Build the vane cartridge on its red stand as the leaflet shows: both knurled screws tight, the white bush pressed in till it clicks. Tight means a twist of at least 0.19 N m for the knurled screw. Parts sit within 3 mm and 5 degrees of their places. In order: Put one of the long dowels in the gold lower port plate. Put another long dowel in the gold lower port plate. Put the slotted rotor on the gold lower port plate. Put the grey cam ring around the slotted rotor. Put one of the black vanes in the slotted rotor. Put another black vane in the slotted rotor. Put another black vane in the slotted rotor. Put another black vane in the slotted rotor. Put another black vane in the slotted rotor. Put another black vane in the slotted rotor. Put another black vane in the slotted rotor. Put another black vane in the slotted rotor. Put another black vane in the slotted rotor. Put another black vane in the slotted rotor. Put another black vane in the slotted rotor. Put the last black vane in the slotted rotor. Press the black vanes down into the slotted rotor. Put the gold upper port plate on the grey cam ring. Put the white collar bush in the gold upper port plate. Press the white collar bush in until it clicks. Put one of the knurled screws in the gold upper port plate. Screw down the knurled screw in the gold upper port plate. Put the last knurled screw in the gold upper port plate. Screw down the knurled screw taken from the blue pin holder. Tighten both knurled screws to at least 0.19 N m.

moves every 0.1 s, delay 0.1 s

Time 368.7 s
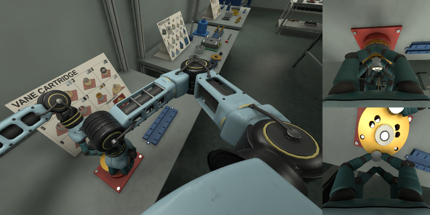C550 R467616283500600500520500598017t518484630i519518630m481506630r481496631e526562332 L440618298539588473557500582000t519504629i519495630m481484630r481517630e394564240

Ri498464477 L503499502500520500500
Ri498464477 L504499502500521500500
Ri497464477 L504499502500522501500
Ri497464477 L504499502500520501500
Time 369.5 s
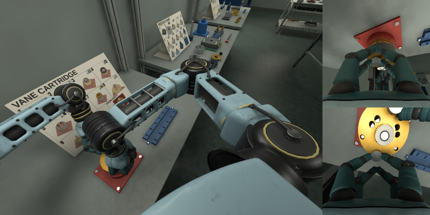C550 R467616283500600500520500598017t518484630i519517630m481506630r481496631e525562332 L441618299527588461583500556000t519504629i519495630m481484630r481517630e401563248

Ri497464477
Ri497464477
Ri497464477
Ri497464477
Ri497464477
Ri497464477 L501499499500502500500
Ri497464477 L502499500500507500500
Ri497464477 L503499500500513501500
Ri497464477 L504499501500517501500
Ri497464477 L504499501500518500500
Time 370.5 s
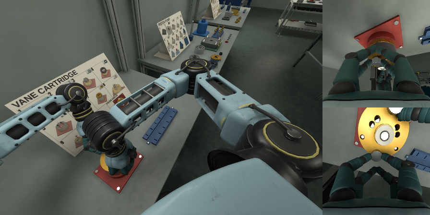C550 R467616283500600500520500598017t518484630i519517630m481506630r481496631e525562332 L442618299524588460586500551000t519504629i519495630m481484630r481517630e403563249

Ri497464477 L504499500500519500500
Ri497464477 L504499500500517500500
Ri496464477 L503499500500511500500
Ri496464477
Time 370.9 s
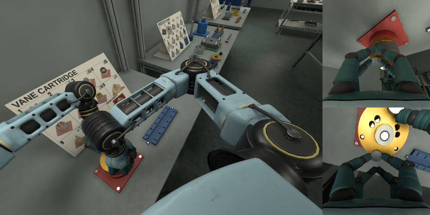C550 R467616283500600500520500598017t518484630i519517630m481506630r481496631e525562332 L443618300515588455595500531000t519504629i519495630m481484630r481517630e407562253

Ri496464477
Ri496464477
Ri496464477
Ri496464477
Ri496464477
Ri496464477
Ri496464477
Ri496464477 Lt500481488i500530478m500533480r500467481
Ri496464477 Lt500494496i500515490m500521491r500479491
Ri496464477 Lt500511501i500493499m500502499r500497499
Ri496464477 Lt500518502i500483501m500494501r500505501
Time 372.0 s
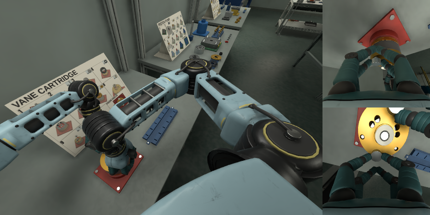C550 R467616283500600500520500598017t518484630i519517630m481506630r481496631e525562332 L443618300513588455596500527000t519505629i519495630m481483631r481517630e408562254

Ri496464477 Lm500494501r500506501
Ri496464477 Lt500510501m500494500
Ri496464477 Lm500497500r500503500
Rt502523490i496464477 Lm500499500r500501500
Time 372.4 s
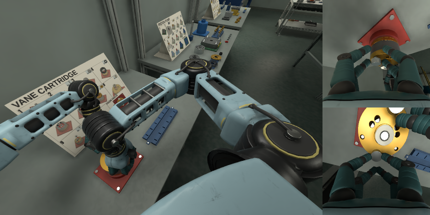C550 R467616283500600500520500598017t518484630i519517630m481506630r481496631e525562332 L443618300513588455596500527026t519522631i519480631m481478631r481522631e408562254

Ri496463477 Lm500501500
Ri496463477 Lr500499500
Rt501523489i496464477
Ri496464477
Ri496464477
Ri496464477
Ri495464477 L500500498500499500500
Ri495464477 L498500497500486500500
Ri495464477 L495500496500470500500
Ri495464477 L492499494500457500500e471501476
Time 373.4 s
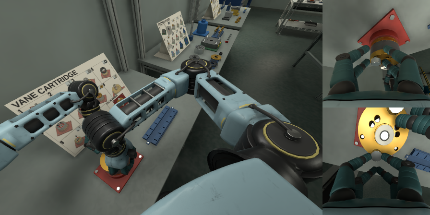C550 R467616283500600500520500598017t518484630i519517630m481506630r481496631e525562332 L443618300514588455595500530029t519523631i519478631m481477631r481522631e407562253

Ri495464477 L491499493500451500500e466503467
Ri495464477 L492499492500450500500e466502464
Ri495464477 L494499491500450500500
Ri495464477 L496499490500450499500
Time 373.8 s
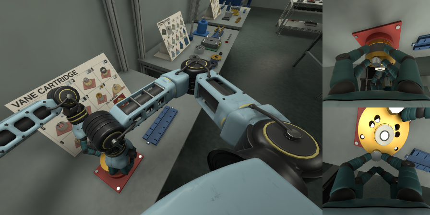C550 R467616283500600500520500598017t518484630i519517630m481506630r481496631e525562332 L441618298534589469567500574029t519523631i519478631m481477631r481522631e396563243

Ri495464477 L497499489500450499500
Ri495464476 L498499489500450499500
Ri495464476 L499499489500452499500
Ri495464476 L500499492499465499500
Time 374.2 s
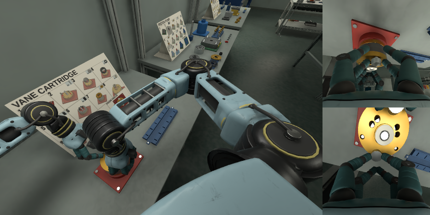C550 R467616283500600500520500598017t518484630i519517630m481506630r481496631e526562332 L440618296546589494515499599029t519523631i519478631m481477631r481522631e386564228

Ri495464477 L501499495499481499500
Ri495464476
Ri495464476 L501500499500498500500
Ri495464476
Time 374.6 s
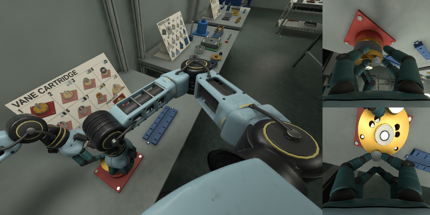C550 R467616284500600500520500598017t518484630i519517630m481506630r481496631e526562332 L439618294546588507484500599029t519523631i519478631m481477631r481522631e383563221

Ri495464477
Ri495464477
Ri495464477
Ri495464476
Ri495464476
Ri495464476
Ri495464477
Ri495464477 Lt500495500i500505500m500505500r500494500
Ri495464476
Ri495464476 Lt500495500m500505500
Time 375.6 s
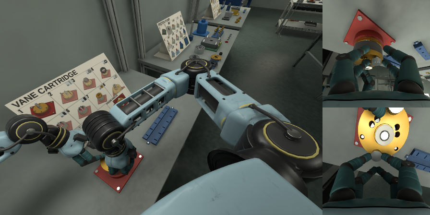C550 R467616283500600500520500598017t518484630i519517630m481506630r481496631e525562332 L440618294546588508483500599027t519522631i519479631m481478631r481521631e383563220

Ri495464476 Lt500495500i500505500m500505500r500499500
Ri495464476 Lt500495500i500505500m500501500
Ri495464476 Lt500495500
Ri495464476 Lt500495500i500505500m500500499r500499499
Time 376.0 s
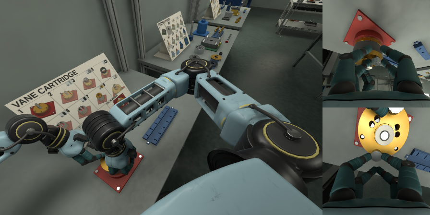C550 R467616283500600500520500598017t518484630i519517630m481506630r481496631e525562332 L440618294546588508483500599014t519515631i519485631m481481632r481520632e383563220

Ri495464476 Lt500495500i500505500
Ri495464476 Lt500495500i500505500
Ri495464476 Lt500495500i500505500
Ri495464476 Lt500495500i500505500
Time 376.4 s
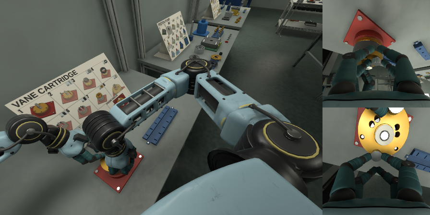C550 R467616283500600500520500598017t518484630i519517630m481506630r481496631e525562332 L440618294546588508483500599003t519509631i519490631m481481631r481520631e383563220

Ri495464476 Li500505500
Ri495464476 Lt500495497i500508496m500509497r500490497
Ri495464476 Lt500487492i500520488m500522491r500477491
Ri495464476 Lt500479486i500531477m500534481r500466481
Ri495464476 Lt500478485i500533475m500537478r500463478
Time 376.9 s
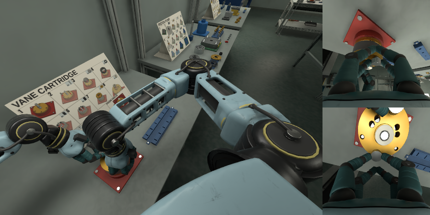C550 R467616283500600500520500598017t518484630i519517630m481506630r481496631e525562332 L440618294546588508483500599000t519505630i519494631m481482631r481518631e383563220

Ri495464476 Lm500536478
Ri495464476 Lr500464478
Ri494464476
Ri494464476
Ri494464476
Ri494464476
Ri494464476
Ri494464476
Ri494464476
Ri494464476
Ri494464476 L500499499500502500500
Ri494464476 L500499500500507500500
Ri494464476 L500499502500514500500
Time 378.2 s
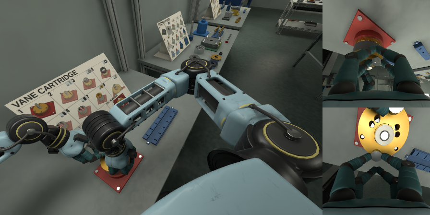C550 R467616283500600500520500598017t518484630i519517630m481506630r481496631e525562332 L440618294546588508484500599000t519504629i519495630m481483630r481517631e383563220

Ri494464476 L500499503500518500500
Ri494464476 L500499503500520500500
Ri494464476 L501499503500521500500
Ri494464476 L501499503500521500500
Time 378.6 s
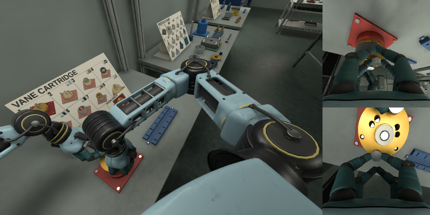C550 R467616283500600500520500598017t518484630i519517630m481506630r481496631e525562332 L440618295547588499502500600000t519504629i519495630m481483630r481517631e385564225

Ri494464476 L501499503500521500500
Ri494464476 L501499503501521500500
Ri494464476 L502499503501521500500
Ri494464476 L502499503500520500500
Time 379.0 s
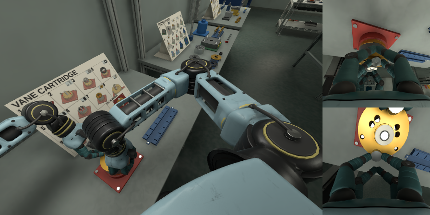C550 R467616283500600500520500598017t518484630i519517630m481506630r481496631e525562332 L440618296546588489523500597000t519504629i519495630m481483630r481517631e388564231

Ri494464476 L502499503500520500500
Ri494464476 L502499503500520500500
Ri494464476 L503499503501521500500
Ri494464476 L503499503500521500500
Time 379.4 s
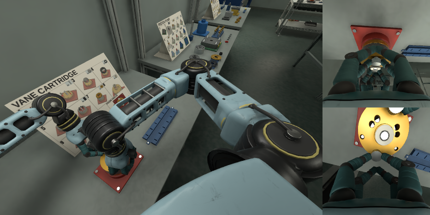C550 R467616283500600500520500598017t518484630i519517630m481506630r481496631e525562332 L440618297541588477548500587000t519504629i519495630m481483630r481517631e392564238

Ri494464476 L503499502500521500500
Ri494464476 L503499502500521501500
Ri494464476 L504499502501521501500
Ri494464476 L504499502501520500500
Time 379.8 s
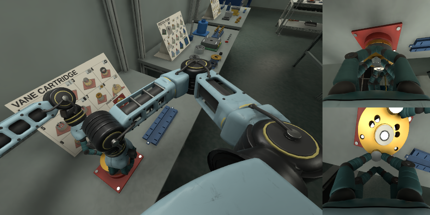C550 R467616283500600500520500598017t518484630i519517630m481506630r481496631e525562332 L441618298534588468568500573000t519504629i519495630m481483630r481517631e397564244

Ri494464476 L504499502500520500500
Ri494464476 L504499502500520500500
Ri494464476 L504499501500521500500
Ri494464476 L504499501500521500500
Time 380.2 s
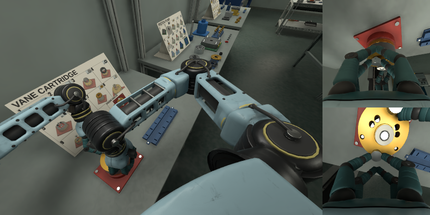C550 R467616283500600500520500598017t518484630i519517630m481506630r481496631e525562332 L442618299527588461582500557000t519504629i519495630m481483630r481517631e402563249

Ri494464476 L505499501500521500500
Ri494464476 L504499500500519500500
Ri494464476 L503499500501514500500
Ri494464476
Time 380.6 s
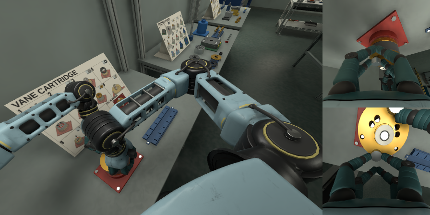C550 R467616283500600500520500598017t518484630i519517630m481506630r481496631e525562332 L443618300516588455595500533000t519504629i519495630m481483630r481517631e406562253

Ri494464476
Ri494464476
Ri494464476
Ri494464476
Ri493464476
Ri493464476
Ri493464476
Ri493464476 Lt500480487i500532476m500535479
Ri493464476 Lt500488492i500522485m500527486r500473486
Ri493464476 Lt500506499i500500496m500508496r500491496
Ri493464476 L501499499t500519502i500483501m500494500r500505500
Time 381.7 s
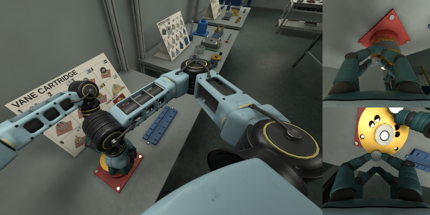C550 R467616283500600500520500598017t518484630i519517630m481506630r481496631e525562332 L443618300513588455596500526000t519504629i519495630m481483630r481517631e407562254

Ri493464476 Lt500519502i500481502m500492501r500507500
Ri493464476 Lm500492501r500508501
Ri493464476 Lr500505501
Ri493464476 Lm500498500r500502500
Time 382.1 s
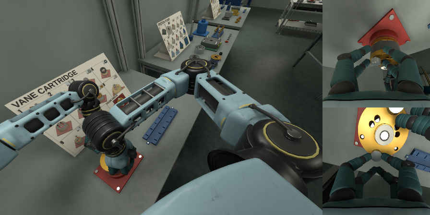C550 R467616283500600500520500598017t518484630i519517630m481506630r481496631e525562332 L443618300513588455596500526028t519523631i519480631m481477631r481523631e407562254

Ri493464476 Li500498500
Ri493464476 Lm500501500
Ri493464476
Ri493464476
Ri493464476
Ri493464476
Ri493464476
Ri493464476
Ri493464476
Ri493464476
Ri493464476
Ri493464476
Ri493464476
Ri493464476 L498499498500491500500
Ri493464476 L496499497500476500500
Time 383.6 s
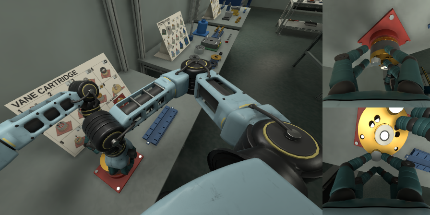C550 R467616283500600500520500598017t518484630i519517630m481506630r481496631e525562332 L443618300513588455596500527033t519525631i519476631m481475631r481525631e407562254

Ri493464476 L493499495500461500500
Ri493464476 L492499493500453500500
Ri493464476 L492499492500450500500e466503465
Ri493464476 L493500491500450499500e467503462
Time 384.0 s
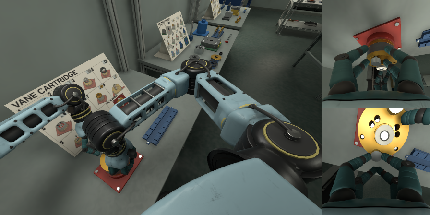C550 R467616283500600500520500598017t518484630i519517630m481506630r481496631e525562332 L441618299530589465576500565033t519525631i519475631m481475631r481525631e400563248

Ri493464476 L495499491500450499500e469500460
Ri493464476 L496499490500450499500e471502456
Ri493464476 L497499489499450499500e474501454
Ri493464476 L499499489499450499500
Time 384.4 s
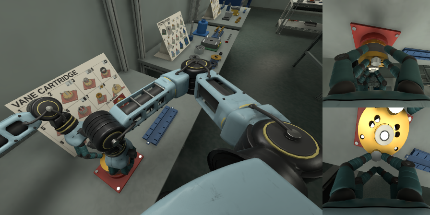C550 R467616283500600500520500598017t518484630i519517630m481506630r481496631e526562332 L440618297544589488528499596034t519525631i519475631m481476631r481525631e389563234

Ri493464476 L500499490500459499500
Ri493464476 L501499493500475499500
Ri493464476 L501499497500489499500
Ri493463476
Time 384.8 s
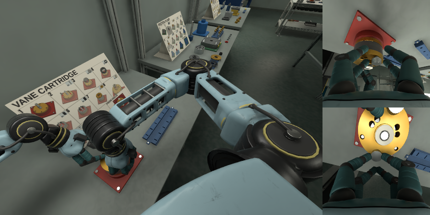C550 R467616284500600500521500598017t518484630i519517630m481506630r481496631e526562332 L440618294546588508485499599033t519525631i519475631m481476631r481525631e383563221

Ri493464476
Ri493464476
Ri492464476
Ri492464476
Ri492464476
Ri492464476
Ri492464476
Ri492464476
Ri492464476 Lt500495500i500505500m500505500r500496500
Ri492464476 L501500498
Ri492464476 Li500505500m500505500r500496500
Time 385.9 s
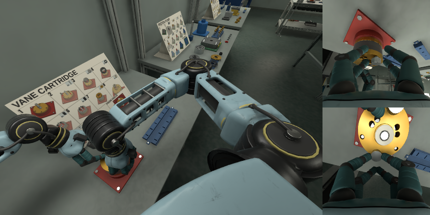C550 R467616283500600500521500598017t518484630i519517630m481506630r481496631e525562332 L440618294547588508484500599032t519524631i519476631m481476631r481524631e383563220

Ri492464476 L500500498500500501500t500495500i500505500m500505500r500496500
Ri492464476 Lt500495500i500505500m500505500r500496500
Ri492464476 Li500505500m500505500r500496500
Ri492464476 Lt500495500i500505500m500500499r500501500
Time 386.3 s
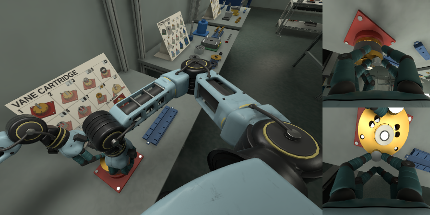C550 R467616283500600500521500598017t518484630i519517630m481506630r481496631e525562332 L439618294546588508484500599019t519517631i519482631m481481631r481520631e383563220

Ri492464476 L501500499t500495500i500505500m500500499r500501500
Ri492464476 Lt500495500i500505500
Ri492464476 Lt500495500i500505500
Ri492464476 Lt500495500i500505500
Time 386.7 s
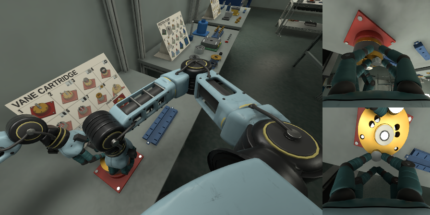C550 R467616283500600500521500598017t518484630i519517630m481506630r481496631e525562332 L439618294546589508484500599008t519512631i519488631m481481631r481521631e383563220

Ri492464476 Lt500495500i500505500m500500501
Ri492464476 Lt500495500i500505500m500499500
Ri492464476 Lt500498499i500504498m500505499r500494499
Ri492464476 Lt500491494i500515491m500517493r500482493
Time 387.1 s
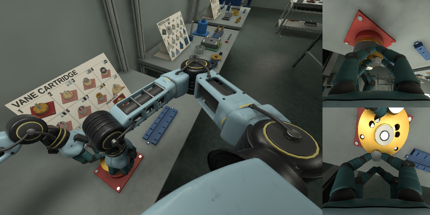C550 R467616283500600500521500598017t518484630i519517630m481506630r481496631e525562332 L440618294546589508484500599000t519506631i519493631m481482631r481520631e383563220

Ri492464476 Lt500481488i500529481m500532484r500467484
Ri492464476 Lt500476485i500535474m500538477r500461477
Ri492464476 Li500534475
Ri492464476
Ri492464476
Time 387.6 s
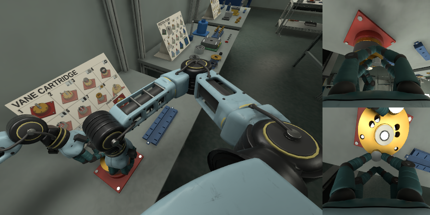C550 R467616283500600500520500598017t519484630i519517630m481506630r481496631e525562332 L440619294546589508484500599000t519504629i519495630m481484630r481518631e383563220

Ri492464476
Rt502523490i492464476
Ri492464476
Ri492464476
Ri492464476
Ri492464476
Ri492464476
Ri492464476 L500499500500505500500
Ri492464476 L500499501500512500500
Ri492464476 L500499503500518500500
Ri492464476 L501499503500521500500
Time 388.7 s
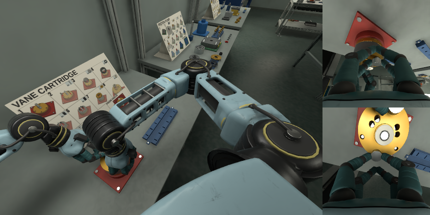C550 R467616283500600500520500598017t519484631i519517630m481506630r481496631e525562332 L439619294546589504491500600000t519504629i519495630m481484630r481518631e383563221

Ri492464476 L501499503500521500500
Ri492464476 L501499503500521500500
Ri492464476 L501499502500517500500
Rt501523489i492464476 L501499501
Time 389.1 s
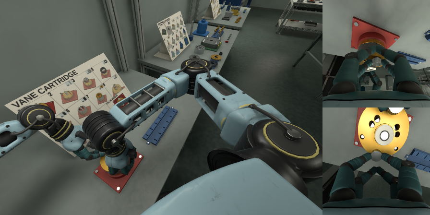C550 R467616283500600500520500598017t519484631i519517630m481506630r481496631e525562332 L440619296546588492516500599000t519504629i519495630m481484630r481518631e386564228

R500499499i492464476
Ri492464476
Ri492464476
Ri492464476
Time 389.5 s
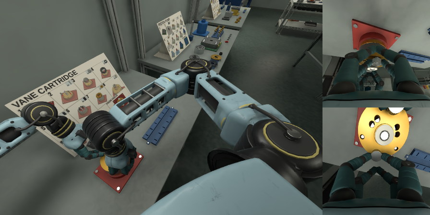C550 R467616283500600500521500598017t519484630i519517630m481506630r481496631e525562332 L440619296545589490522500598000t519504629i519495630m481484630r481518631e387564230

Ri492464476
Ri492464476
Ri492464476
Ri492464476
Ri492464476 L501499500500506500500
Ri492464476 L501499501500513500500
Ri492464476 L502499503500519500500
Ri492464476 L502499503500521500500
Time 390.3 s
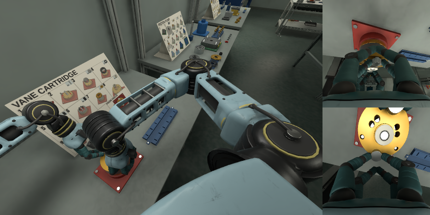C550 R467616283500600500521500598017t519484630i519517630m481506630r481496631e525562332 L440619296545589488525500597000t519504629i519495630m481484630r481518631e388564232

Ri493464476 L503499503500521500500
Ri493464476 L503499503500521500500
Ri493464476 L503499502501516500500
Ri493464476
